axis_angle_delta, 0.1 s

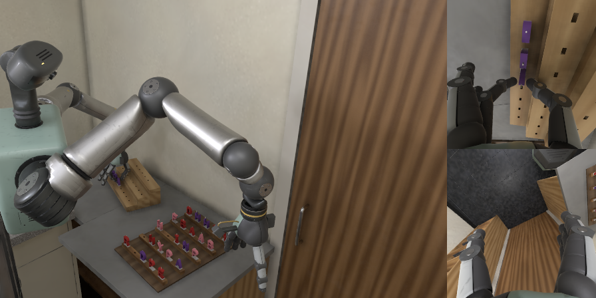R 501 -451 1297, 0 0 -100, 0 100 0, 126, tips 0 -75 145, 23 74 147, 0 74 147, -23 74 147. L 378 654 930, -8 -1 -100, 99 12 -8, 15, tips 0 17 144, 23 -83 143, 0 -15 146, -23 -79 145. Base. Camera 101 -1130 2006, 38 81 -45, 92 -40 5

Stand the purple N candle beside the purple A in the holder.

right position: 0.0 0.0 0.0; rotation: 1.00 0.07 0.02 0.1
left position: 0.0 -0.1 0.5; gripper: 1.7; thumb: 0.0 0.1 0.0; index: 0.0 -1.5 -1.0; middle: 0.0 -0.1 0.0; ring: 0.0 -1.4 -0.8
base: 0.0 0.0 0.0
